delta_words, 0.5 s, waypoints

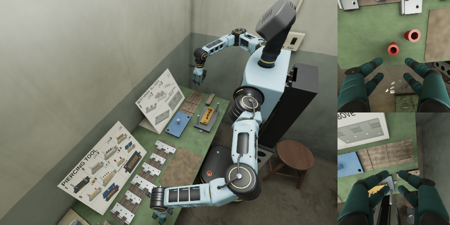R 164 781 970, 0 100 0, 65 0 76, 18, tips 18 -17 131, 19 17 131, -19 17 131, -19 -16 131. L -85 889 157, 0 100 0, 58 0 81, 44, tips 19 30 131, 19 -30 131, -19 -30 131, -19 29 131. Base. Camera 1002, -6 75 66, 100 8 0

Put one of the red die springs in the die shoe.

Rt500500500i500500500m500500500r500500500 L left 11 down 54 away 6 tipleft 1 open 1t500500500i500500500m500500500r500501500 B500500500
